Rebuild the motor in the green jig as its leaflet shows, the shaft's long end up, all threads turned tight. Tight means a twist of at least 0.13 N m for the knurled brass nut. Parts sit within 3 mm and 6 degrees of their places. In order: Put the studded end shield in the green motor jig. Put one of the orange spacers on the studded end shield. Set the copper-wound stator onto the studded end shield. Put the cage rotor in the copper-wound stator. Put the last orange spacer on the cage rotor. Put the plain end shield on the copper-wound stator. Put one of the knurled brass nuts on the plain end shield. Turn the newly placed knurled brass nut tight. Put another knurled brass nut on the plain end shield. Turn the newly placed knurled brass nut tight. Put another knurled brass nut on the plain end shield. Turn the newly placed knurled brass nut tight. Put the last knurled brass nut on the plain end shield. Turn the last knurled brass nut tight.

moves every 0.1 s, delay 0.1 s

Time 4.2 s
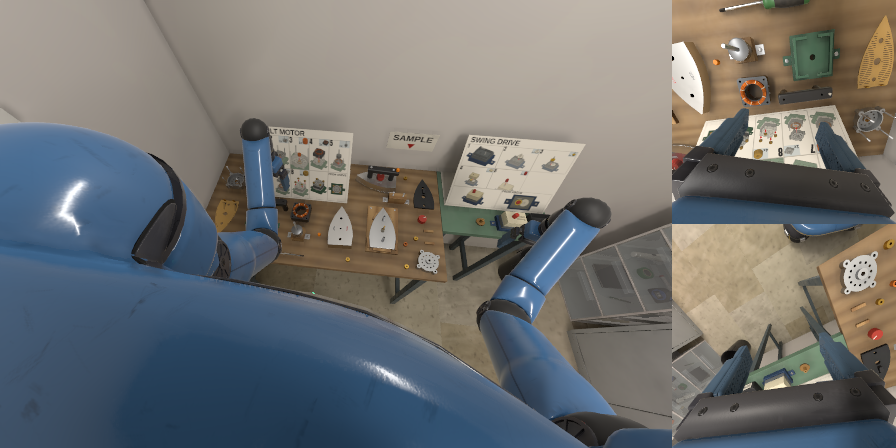C563 R643675316500600500409500542094e589636260 L444675382500600500409500542094e452642306

hold
B501504500
B504514499
B508528497
B512540496
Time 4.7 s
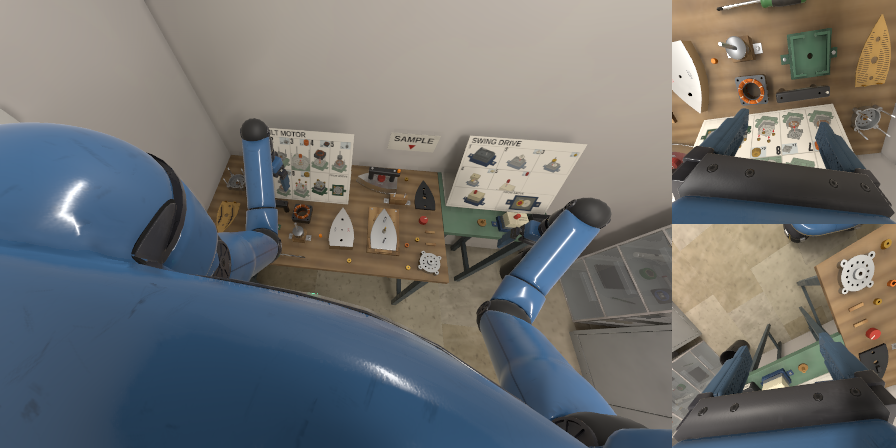C562 R642676317499600501409499542094e587636262 L443674383499600501409499542094e450643308

B514549496
B516554496
B516556496
B516554496
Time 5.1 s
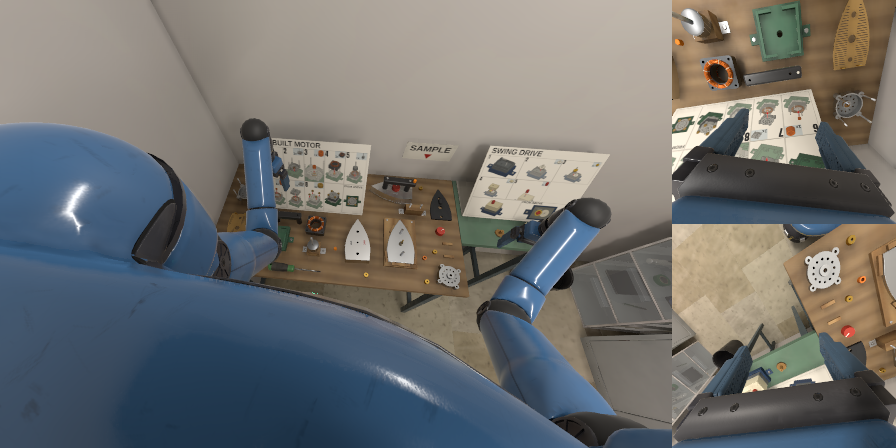C563 R643675316500600500409500542094e593635257 L444676382500600500409500542094e456642303

B514548495
B511539496
B507527498
B504514499
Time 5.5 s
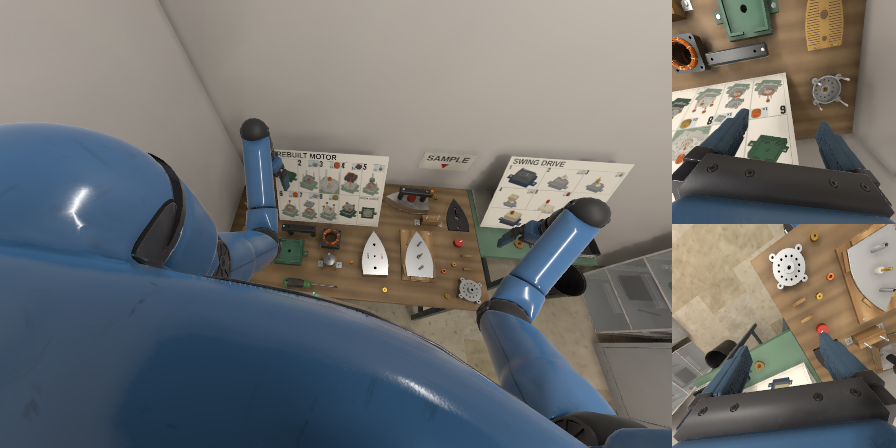C563 R644675316500600500409500542094e591635259 L445676382500600500409500542094e453642305

hold
hold
hold
hold
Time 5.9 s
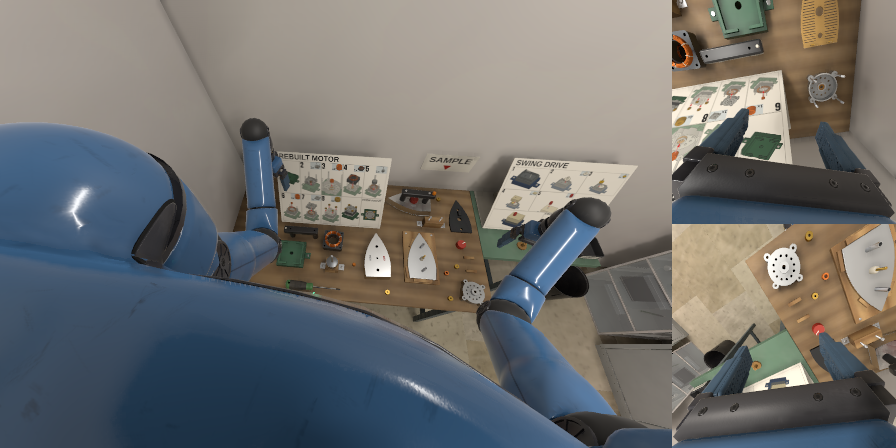C562 R643675316500600500409500542094e589636261 L444675382500600500409500542094e451642307

hold
hold
hold
hold
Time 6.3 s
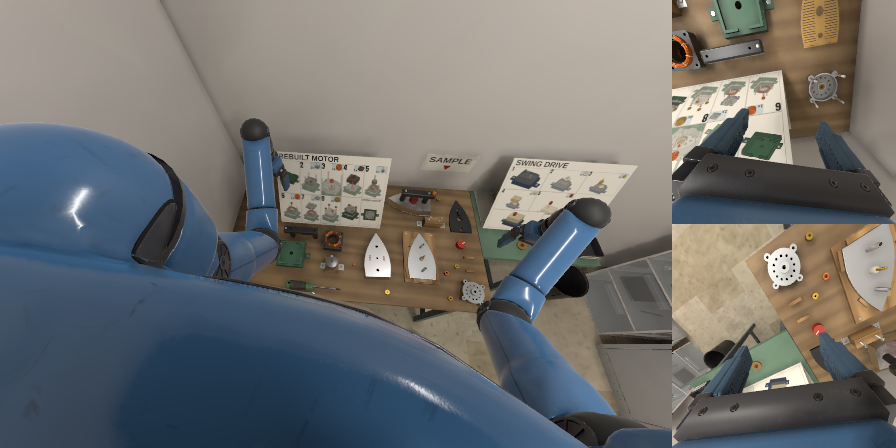C563 R643675316500600500409500542094e590636259 L444676382500600500409500542094e453642306

hold
L500499499
L492503501500497500500
L481508503500493500500
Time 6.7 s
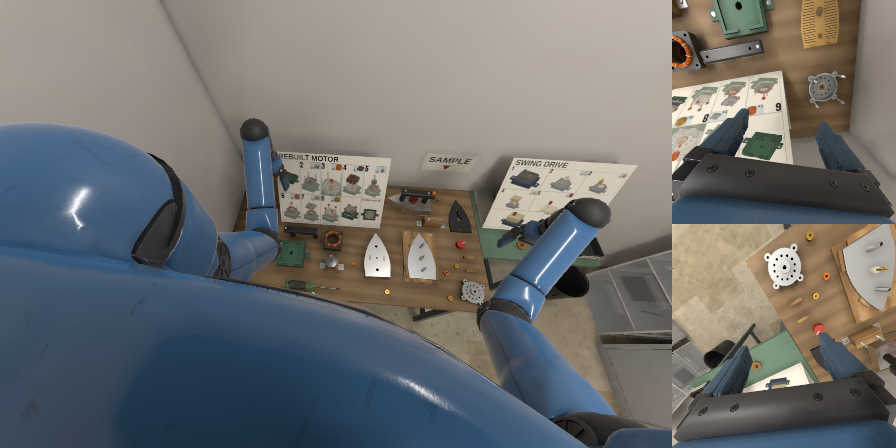C563 R643675316500600500409500542094e589636260 L442676382500600500408500540094e451642307

L465513505500488500500
L452519506500484500500
L453528505500484500500
L461537504500486500500
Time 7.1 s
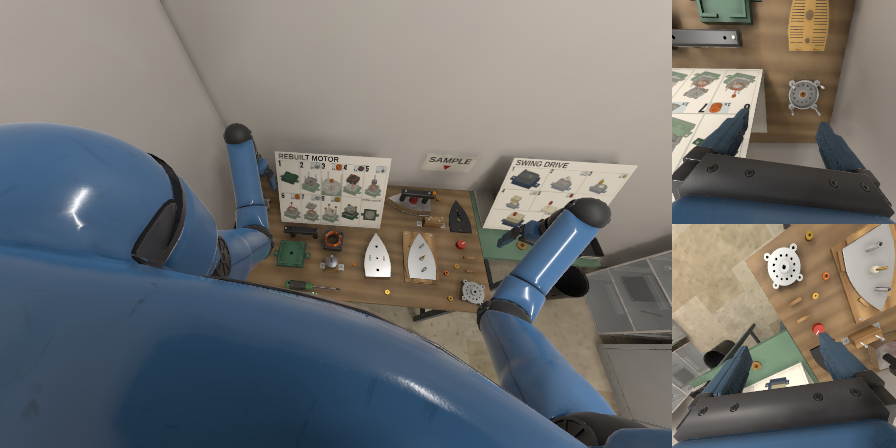C563 R643675316500600500409500542094e590635260 L425685385500600500402500520094e446641309

L475540502500490500500
L487538501501493501500
L495530501501496501500
L498520500500498500500
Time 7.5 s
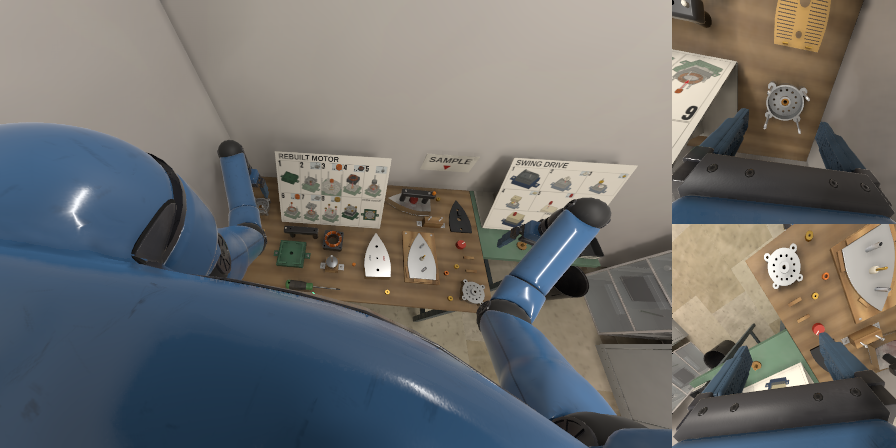C563 R643675316500600500409500542094e590636260 L417701385500600500400500508094e443640309

L500510500
hold
hold
hold
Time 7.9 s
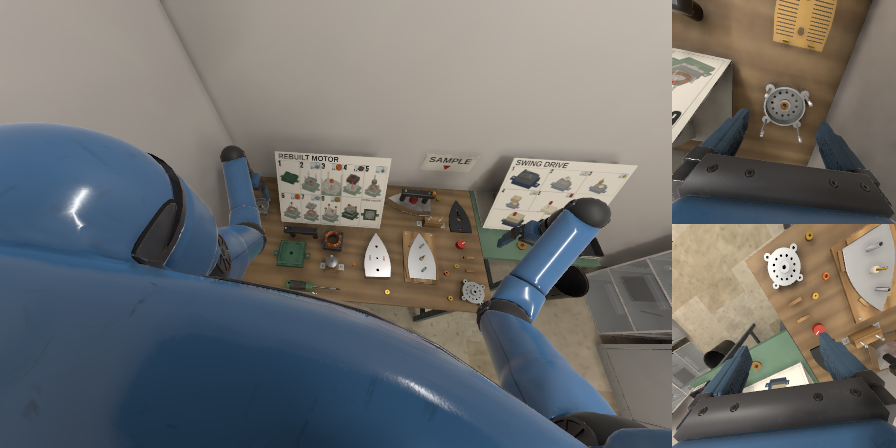C563 R643675316500600500409500542094e590636260 L417704385500600500400500507094e443640310

L500506500500499500500
L500513500
L500519500
L500522500
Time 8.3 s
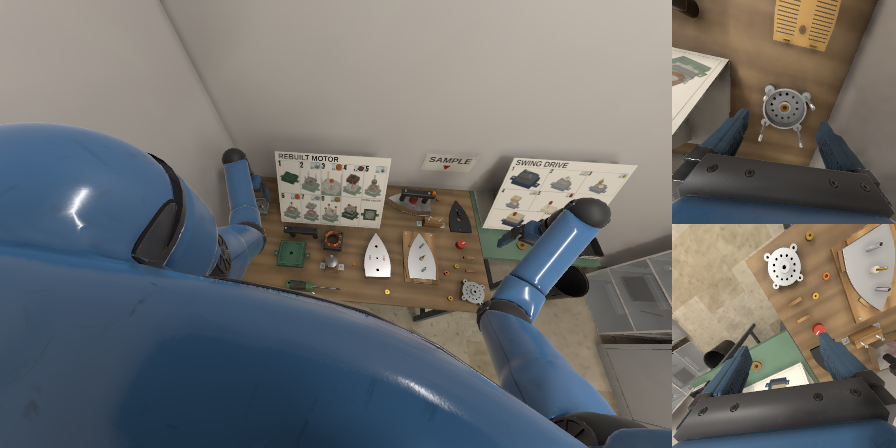C563 R643675316500600500409500542094e589636260 L417710385500600500400500506094e442639310

L500523500
L499522500501500501500
L499518500
L500514500
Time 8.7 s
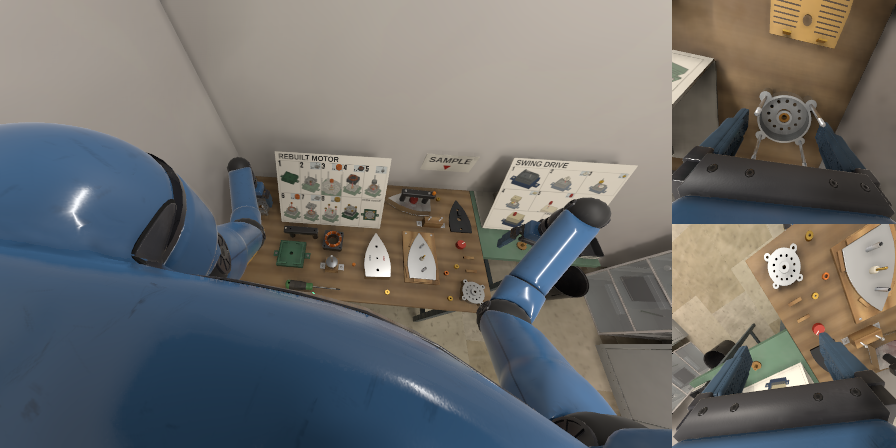C563 R643675316500600500409500542094e590636260 L417719385500600500400500506094e442638312

L500510500
L500506500
L500502500
hold
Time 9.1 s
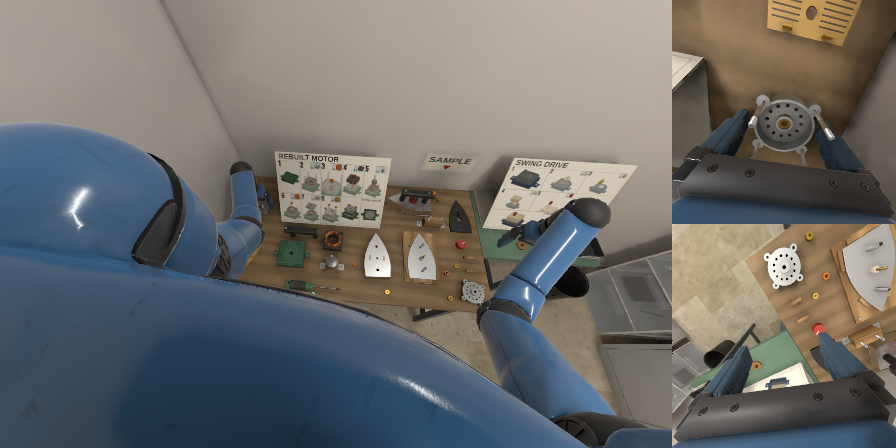C563 R643675316500600500409500542094e590636260 L417722386499600500400499506094e441637313

L500500499500500500472
hold
hold
hold
hold
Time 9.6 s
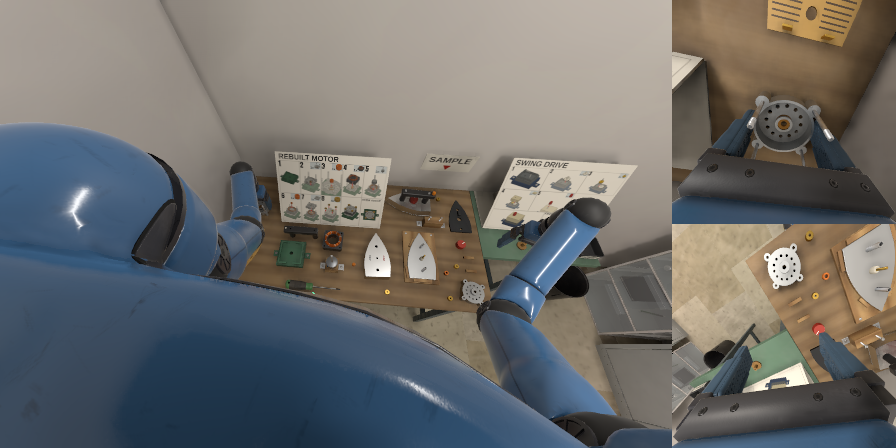C563 R643675316500600500409500542094e590636260 L417722385499600500400499506077e441638313

hold
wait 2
L500491500
L500480500
L500469500
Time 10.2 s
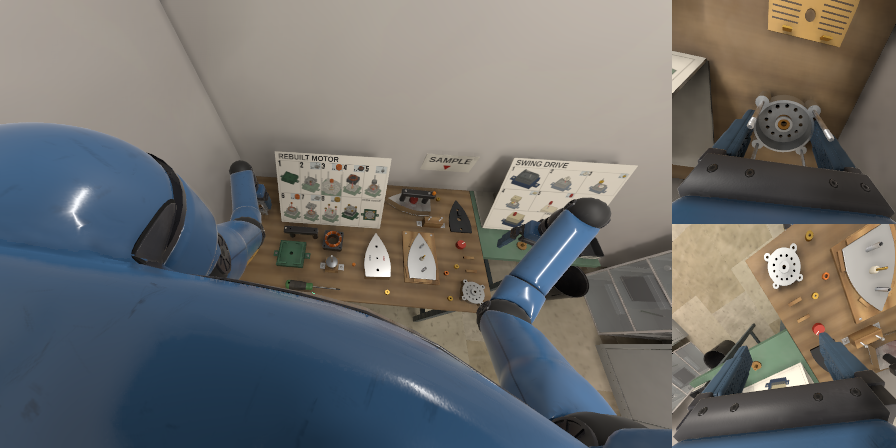C563 R643675316500600500409500542094e590636260 L417718385499600500400499506077e442639311

L501460499
L503452496500498500500
L506449492500496500500
L515452483499497499500
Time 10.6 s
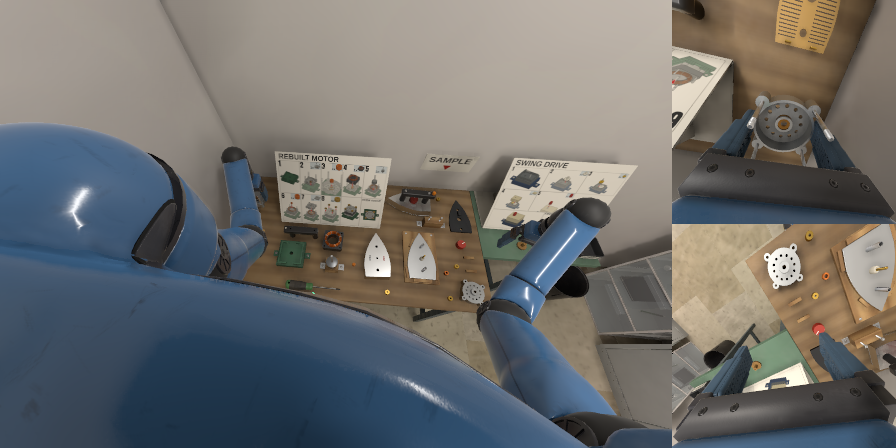C563 R643675316500600500409500542094e590636260 L419695383499600501400499503077e444641307

L524460474
L534475469499501500500
L542489467499502500500
L547501469500505500500
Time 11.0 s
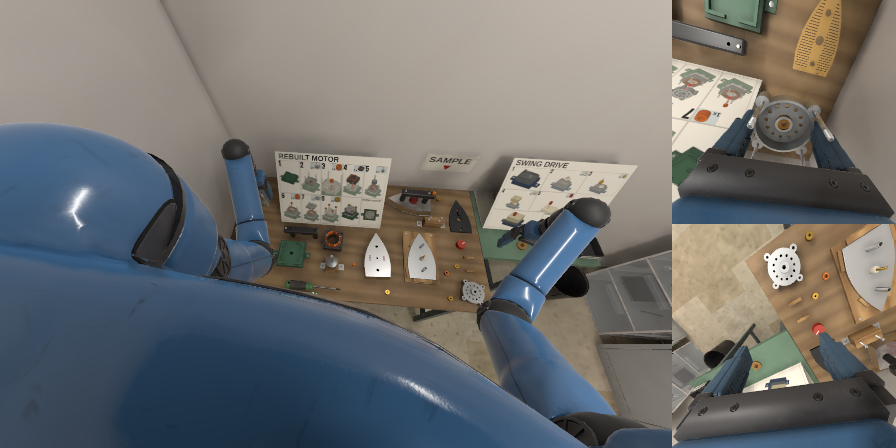C563 R643675316500600500409500542094e590635260 L433686371499600500400499504077e450647295

L550508474500507500500
L553511480499509499500
L553511486499510499500
L547510492500509499500
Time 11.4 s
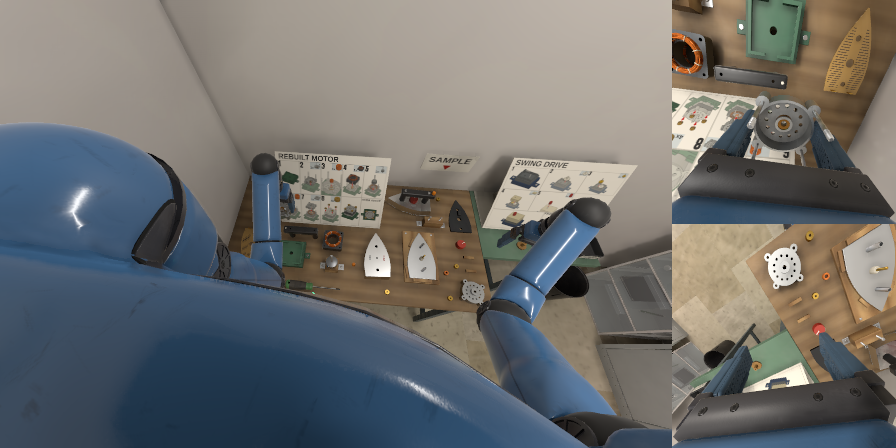C563 R643675316500600500409500542094e589636260 L455690362499600500401499517077e456650284

L540509496500508499500
L530506498500506500500
L520503500500504500500
L510501500500502499500
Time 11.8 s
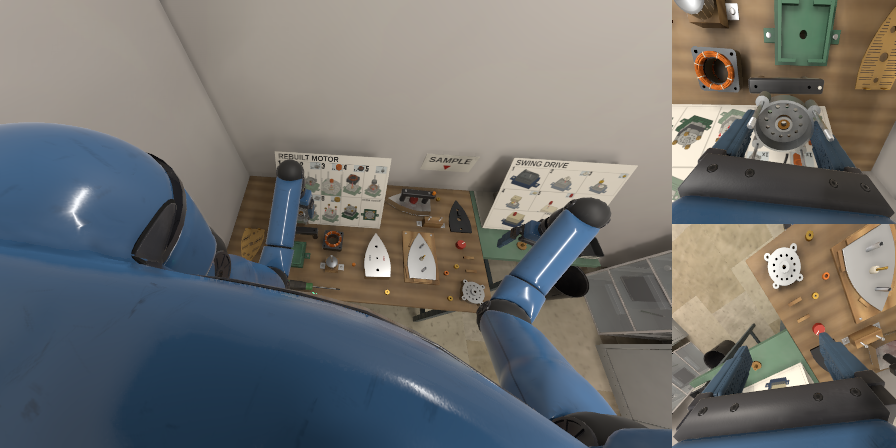C563 R643675316500600500409500542094e589636260 L469693361499600500403499526077e458650283

L503500500
hold
hold
B499501504
B496502516
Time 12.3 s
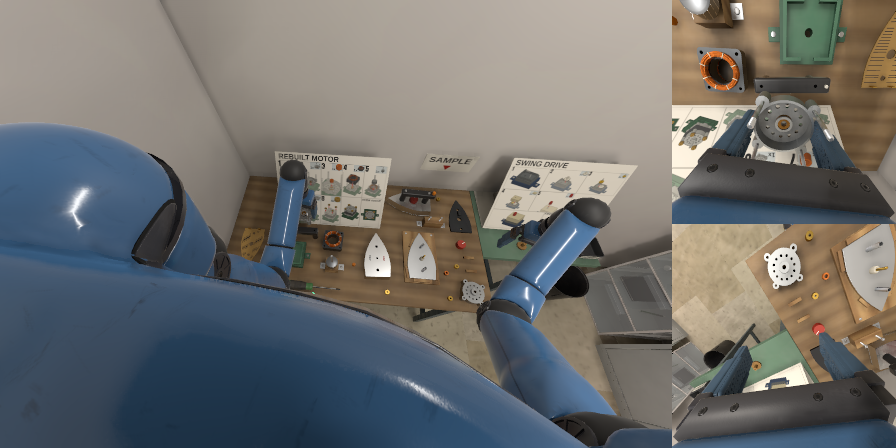C563 R643675316500600500409500542094e589636260 L470693361500600500404500526077e458650283

B492503533
B488505548
B485506558
B484506563
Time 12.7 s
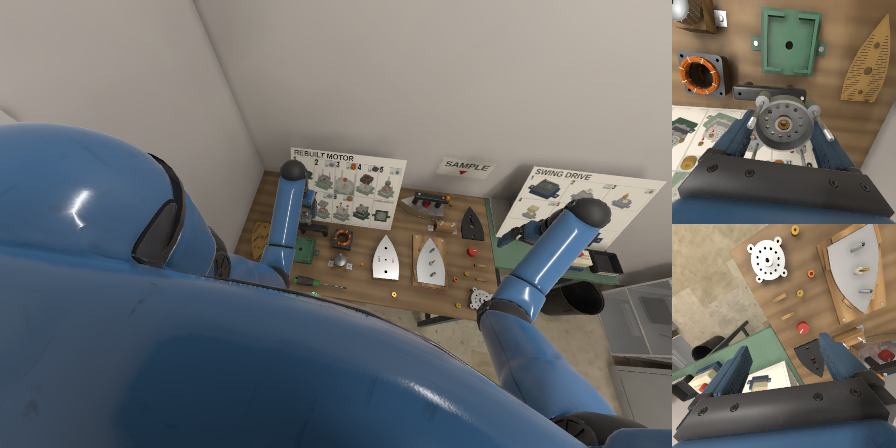C563 R643676316500600500409500542094e587635261 L469693361499600500404499526077e455650281

B484506563
L501499499 B485506558
B488505548
B492503534
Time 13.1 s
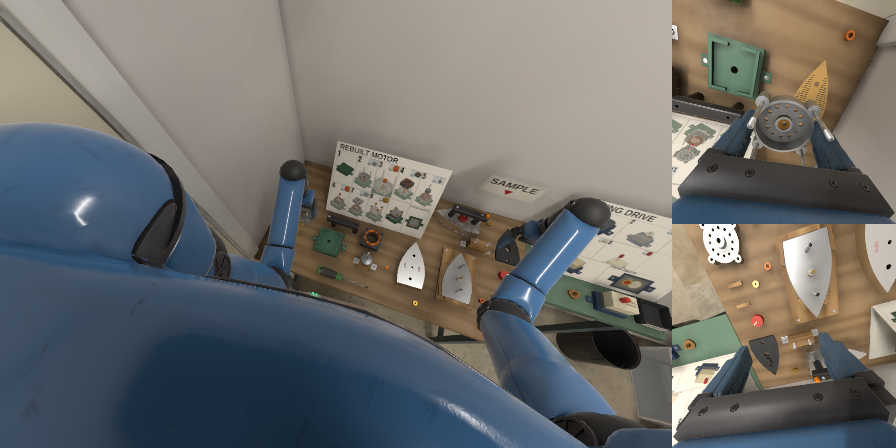C563 R643675316500600500409500542094e589636261 L470693361500600500404500526077e458650282

B496501517
hold
R502501500
hold
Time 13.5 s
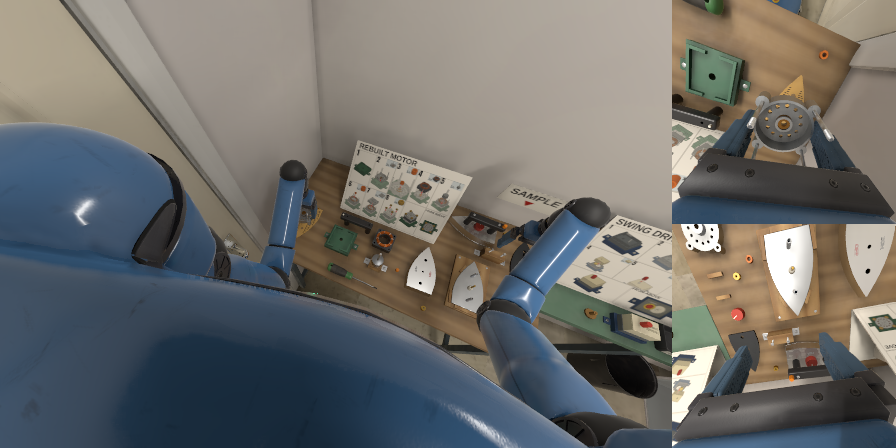C563 R643675316500600500409500542094e590636260 L470693361500600500404500526077e459650283

hold
hold
L506494496500501500500
L517490491500502500500
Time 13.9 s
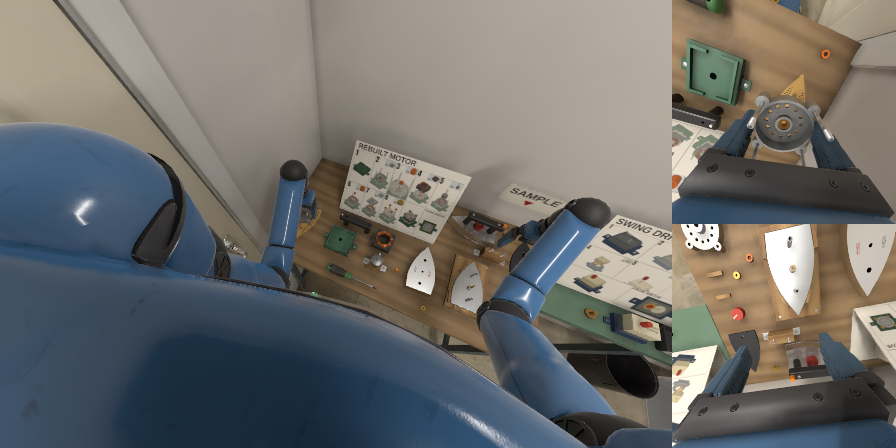C563 R643675316500600500409500542094e590636260 L470693361500600500404500526077e459650283

L532495486500505500500
L543502481500508500500
L547506479500509499500
L546510479499508499500
